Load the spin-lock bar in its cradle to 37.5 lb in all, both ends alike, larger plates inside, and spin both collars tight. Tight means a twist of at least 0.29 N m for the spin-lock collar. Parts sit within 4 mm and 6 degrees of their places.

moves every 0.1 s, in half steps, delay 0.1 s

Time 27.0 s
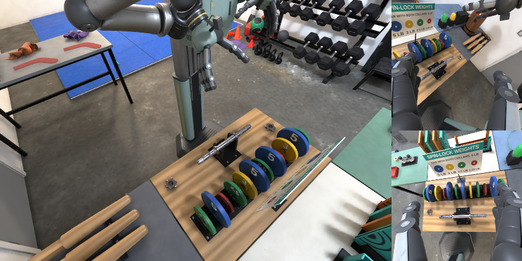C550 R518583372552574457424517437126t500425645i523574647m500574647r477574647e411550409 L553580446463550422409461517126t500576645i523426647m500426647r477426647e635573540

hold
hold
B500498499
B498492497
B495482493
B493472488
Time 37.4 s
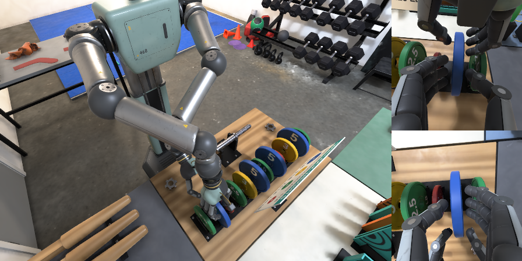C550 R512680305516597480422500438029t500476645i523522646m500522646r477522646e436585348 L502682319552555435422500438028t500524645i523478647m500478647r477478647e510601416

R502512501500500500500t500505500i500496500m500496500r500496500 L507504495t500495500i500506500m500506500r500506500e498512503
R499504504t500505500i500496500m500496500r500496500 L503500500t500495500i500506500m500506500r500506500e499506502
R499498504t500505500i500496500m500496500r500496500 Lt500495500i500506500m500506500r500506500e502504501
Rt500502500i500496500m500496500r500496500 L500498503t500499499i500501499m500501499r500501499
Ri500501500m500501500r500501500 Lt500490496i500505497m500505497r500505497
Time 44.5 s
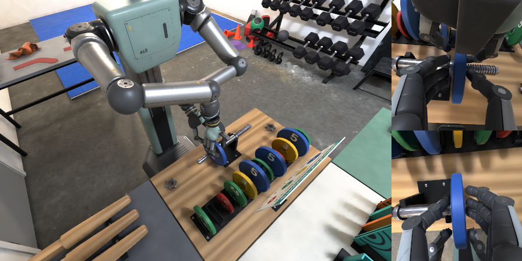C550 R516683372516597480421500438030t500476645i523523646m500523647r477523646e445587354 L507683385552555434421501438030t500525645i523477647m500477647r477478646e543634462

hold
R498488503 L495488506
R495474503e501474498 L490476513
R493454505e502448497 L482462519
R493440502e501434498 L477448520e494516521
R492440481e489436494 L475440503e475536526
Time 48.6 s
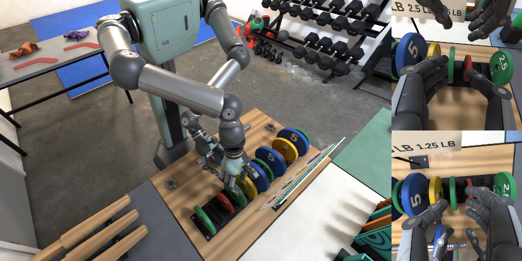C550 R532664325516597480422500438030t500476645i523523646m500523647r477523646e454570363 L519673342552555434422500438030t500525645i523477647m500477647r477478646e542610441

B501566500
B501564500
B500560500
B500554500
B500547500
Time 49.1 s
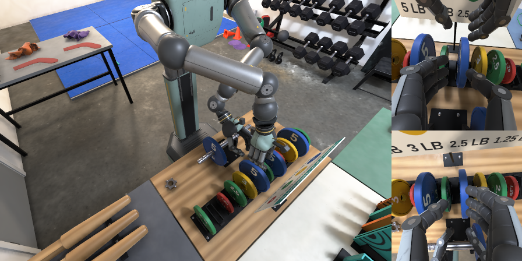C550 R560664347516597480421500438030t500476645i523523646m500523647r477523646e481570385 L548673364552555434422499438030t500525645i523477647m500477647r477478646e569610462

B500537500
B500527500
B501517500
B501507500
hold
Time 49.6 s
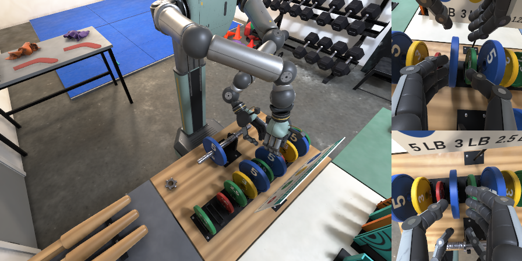C550 R575663359516597479421500438030t500476645i523523646m500523647r477523646e496570397 L563673376552555434422499438030t500525645i523477647m500477647r477478646e584610474

hold
hold
hold
hold
hold
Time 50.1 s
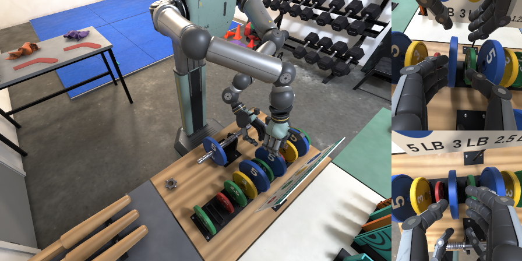C550 R574664358516597480421500438030t500476645i523523646m500523647r477523646e496570397 L562673376552555434422500438030t500525645i523477647m500477647r477478646e584610474

hold
hold
hold
R500504503 L503502502
R503510505 L506508502
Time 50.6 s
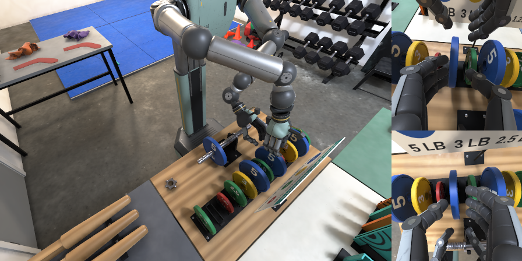C550 R574664358516597480421500438030t500476645i523523646m500523647r477523646e496570397 L562673376552555434422500438030t500525645i523477647m500477647r477478646e584610474

R505520507 L510518500
R506528505 L511524499
R506534502 L514526496
R507540501 L515524491498500499500
R508546496 L516520487
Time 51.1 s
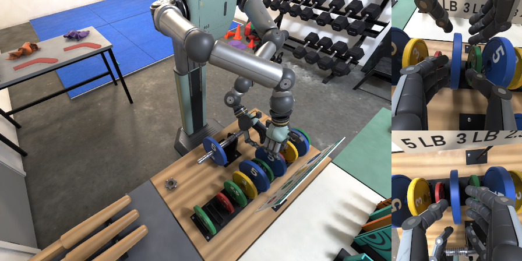C550 R576672358516597480421500438030t500476645i523523646m500523647r477523646e500576398 L565680374552555434422500438030t500525645i523477647m500477647r477478646e583609473

R508548493t500501500i500499500m500498500 L515516484t500498500i500502500m500502500r500501500
R507540495t500504500i500496500m500495500r500496500 L515514484t500495500i500505500m500505500r500504500
R505530497 L514512486i500505500
R503518500t500504500i500496500m500495500r500496500 L509506492t500495500i500505500m500505500r500504500
Rt500504500i500496500m500495500r500496500 L504502498t500495500i500505500m500505500r500505500
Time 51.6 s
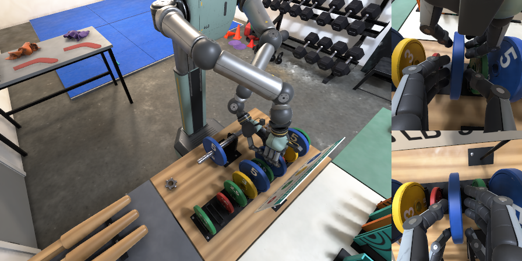C550 R578682356516597480421500438024t500478645i523521646m500520647r477520646e504583400 L569684370552554434422500438023t500522645i523481647m500481647r477480646e580609472

Rt500504500i500496500m500495500r500496500 Lt500495500i500505500m500505500
R499498504t500499500i500496500m500495500r500496500 L500498503t500495500i500500499m500500499r500505500
Ri500496500m500498500r500496500 Lt500499500i500501500m500501500r500501500
Ri500496500m500500499r500496500 Lt500490496i500506498m500506498r500504498
Ri500496500r500496500 Lt500482491i500512496m500512496r500510496
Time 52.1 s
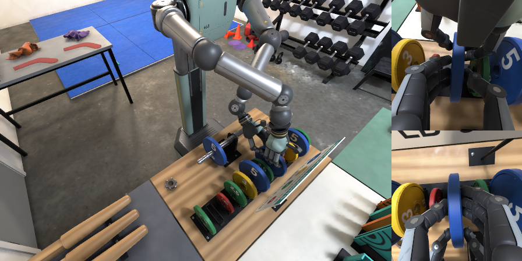C550 R578683356516597480421500438017t500479645i523515646m500514647r477515646e504583401 L570685369552554434422500438017t500518645i523483647m500483647r477484647e579609472

Ri500496500m500501500r500501500 Lt500476488i500516494m500515494r500513495
Rt500504499i500499500m500498500r500499500 L500496503i500515494
R499494504t500514495i500495498m500493498r500494498 L499492504r500513495
R500486503t500522491i500490496m500488496r500488496 L500484503
R500478503t500523489i500487494m500488495r500487495 L500472503
R498460506t500523489i500486494m500487495r500487495 L498456506
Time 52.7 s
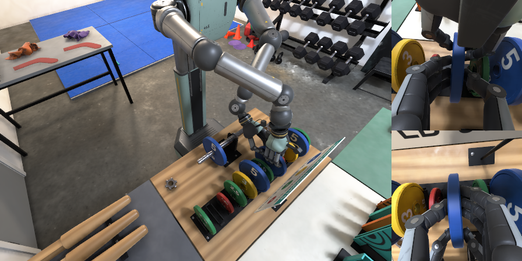C550 R578683356516597480421500438014t500481644i523513647m500513646r477513646e504583401 L570684369552555435422500438013t500516644i523485647m500485646r477485646e580609472

R495442516t500523489r500487495 L495442516
R487430536 L486432537
R481434554 L479434555
R478440564 L475440564
R477446571 L475446570500500500500e525540530
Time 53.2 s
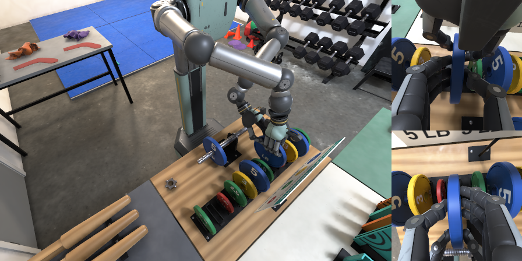C550 R574669365516597480421500438013t500481644i523512646m500513646r477512646e495572396 L566669378552555434422500438013t500516644i523485647m500485646r477485646e589609476

R483452576 L483450576e525558540
R492460581 L492458581e517572549
R506472586 L503470587e515580558
R513482590 L513482590e515580568
R519492589 L522492589e524568573
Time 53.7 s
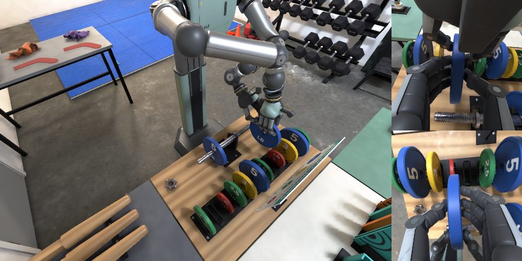C550 R573661383516597480421500438013t500481644i523513647m500513646r477512646e492567395 L565662396551555434421500438013t500516644i523485647m500485646r477485646e593625488

R521500586 L524500585e534548570
R521514580 L522512579e540526559
R514528572 L514526572e538510545
R494542562 L494542562e527502524
R473552553 L475552551e513498506
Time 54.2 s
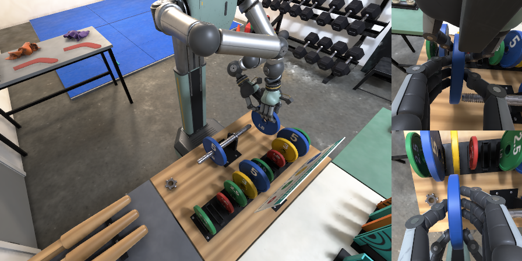C550 R579666404515597480421499438013t500481644i523512647m500512646r477512646e501569399 L570667417552555434421500438013t500516644i523485647m500485646r477485646e600638507

R457558545 L458556543e499498492
R453554540 L455554538e490500484
R461542530 L462542529498500499500e486500482
R473526522 L472526519e487500484
R486510512 L487510510e493498489
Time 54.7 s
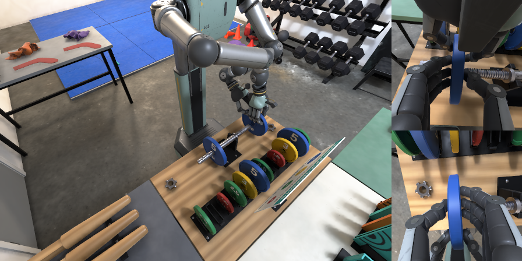C550 R570681413516597480421500438013t500481644i523513647m500512646r477512646e500578398 L561681427552554434421500438013t500516644i523485647m500485646r477485646e600638507

Le502496491
L498494503
hold
R495492503
R493494502 L493494499
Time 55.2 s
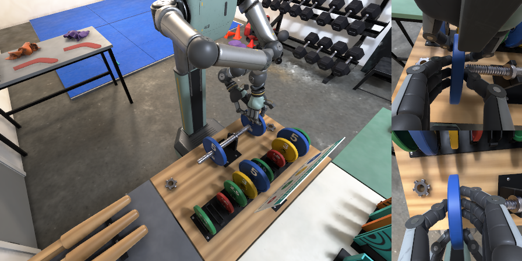C550 R569682414515597480421500438013t500481644i523512647m500512646r477512646e500579398 L561683427552555434421500438013t500516644i523485647m500485646r477485646e599639506

R491496498 L492494497
R491496495 L491494495
R491494495i500485493 L489494494
R490494497 L491494495
R490494497 L491494495
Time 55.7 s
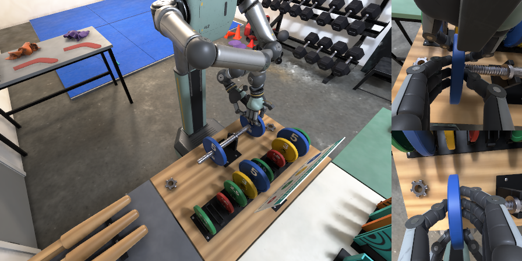C550 R567683412515597480421500438013t500481644i523512646m500512646r477512646e498579397 L559683425552555434421500438013t500516644i523485647m500485646r477485646e597639504

R490494497 L490494497
R488494498 L490494497
R488494498 L490492497
R490492497 L490492497
R490492497 L490492497
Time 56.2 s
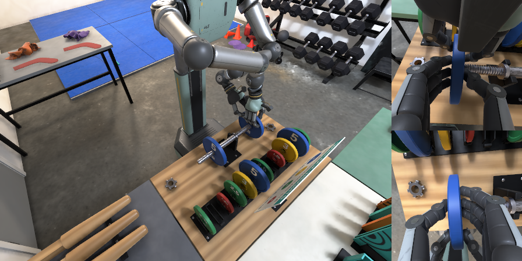C550 R566683411516597480421500438013t500481644i523512646m500512646r477512646e496579396 L557683424552555434421500438013t500516644i523485647m500485646r477485646e596639503

R490494500 L490492497
R492494501
hold
hold
hold
R490492497 L490492497
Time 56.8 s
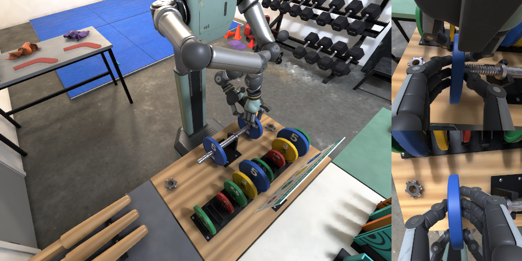C550 R564683410516597480421500438013t500481644i523512646m500512646r477512646e494579396 L556683423552555434421500438013t500516644i523485647m500485646r477485646e594639502

R480492489 L479492488
R465492477 L465492477
R452492470 L454492468
R446492465 L447492463
R448494466 L448492466
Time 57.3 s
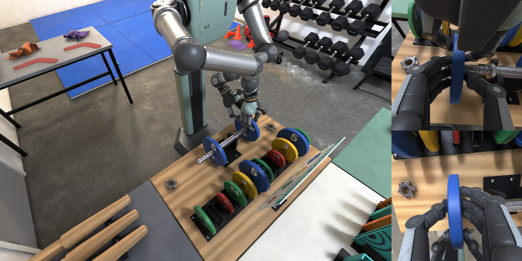C550 R558683405515597480421500438013t500481644i523512646m500512646r477512646e487579393 L550683418552555434422500438013t500516644i523485647m500485646r477485646e588638496

R449494467 L451492469
R455498470t500517493i500489495m500491496r500490496 L458496469t500483492i500511496m500511496r500509497
R468496480t500506498i500496499m500497499r500497499 L469496478t500494498i500504499m500504499r500503499
R477496487t500499500i500501500m500501500r500501500 L479494488t500501500i500500499m500499500r500499500
R485496493 L487496494i500499500
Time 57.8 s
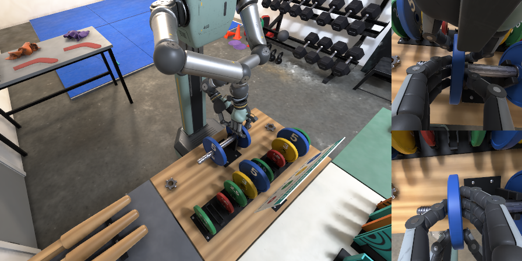C550 R546683395516597480422500438014t500481645i523512646m500513646r477513646e473578390 L538684408552554434422501438014t500516644i523485647m500485647r477484646e576635487

R488498496t500500499i500501500m500501500r500501500 L490498497t500501500
R490500497t500501499i500502500m500502500r500501500 L493500499i500500499m500500499r500500499
R491500498t500499499i500504500m500504500r500503500 L493500499t500503500i500498499m500499499r500499499
Rt500497499i500508500m500508500r500508500 Lt500506500i500495499m500496499r500496499
Rt500497499i500508500m500508500r500508500 Lt500506500i500496499m500497499r500496500
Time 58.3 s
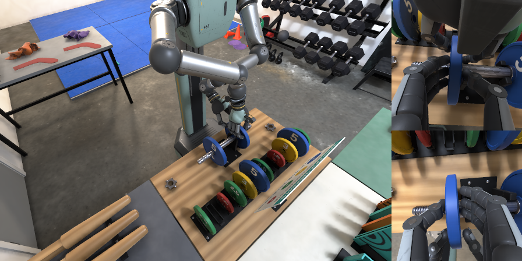C550 R544683394516597480422500438021t500476645i523515646m500515646r477515647e470578389 L536683406553554434422500438021t500518645i523480647m500480647r477479646e574633485

Rt500497499i500506500 Lm500498499
Lt500503500i500499499
Li500501499
Rr500501500 Lm500502500
R500496503t500501500 Li500502500r500501500
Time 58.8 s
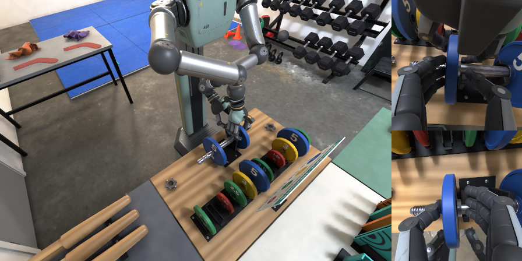C550 R543683394516597480421500438034t500471644i523522647m500523646r477522647e470578389 L535683406552554434421500438032t500524645i523475646m500475646r477474647e574633485

R499486504t500501501 L495490509m500503500
R498472506 L490478515i500502500r500502500
R497454508t500502501e494472501 L487462523i500503500
R499440507e499462502 L489450527m500503499
R520438501 L513450523i500501500
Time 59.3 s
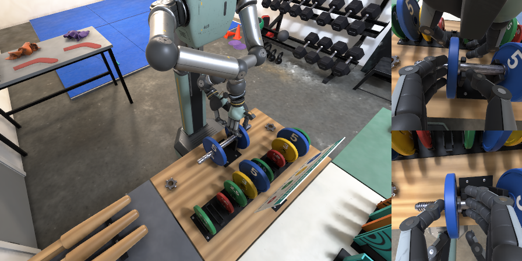C550 R543676394516597480421500438034t500471645i523523647m500523646r477523647e469575389 L533677409552554434421500438031t500525645i523477646m500476647r477475647e573637488

R542444492 L542458515m500501500
R573460489t500501499 L573468501m500499500r500501500
R596476489t500502499 L594478490
R604488491t500502500 L602486484
R604492491t500502500 L601494485
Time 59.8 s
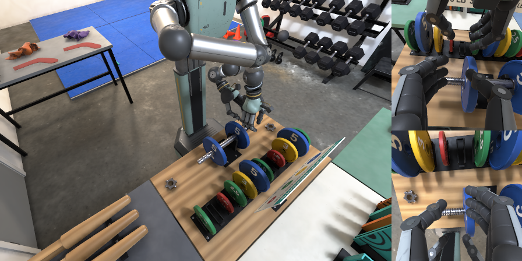C550 R560665391516597480421500438031t500474645i523523647m500523646r477523647e480568392 L550669410552554434421500438030t500525645i523478646m500477646r477477647e582640495

R601494491 L598502486
R601498491 L596508485
R601502491 L598516486
R601506488 L600524487
R600510487 L598528489e565372480
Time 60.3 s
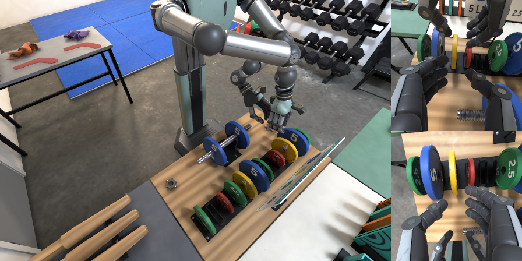C550 R592666388515597480421500438030t500475645i523523647m500523646r477523647e511572405 L580673405552554434422500438030t500525645i523478646m500477646r477477647e608615492

R593514489e599528584 L593530489e547392489
R569512493 L572524493
R545504495 L547514496
R518500496 L517504498
L501500498
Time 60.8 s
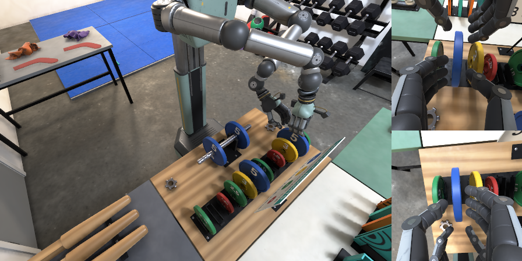C550 R609669386515597480422500438030t500475645i523523647m500523646r477523647e529578422 L597678403552554434422500438030t500525645i523477646m500477646r477477647e616597491

hold
hold
hold
hold
R497504500 L501502498
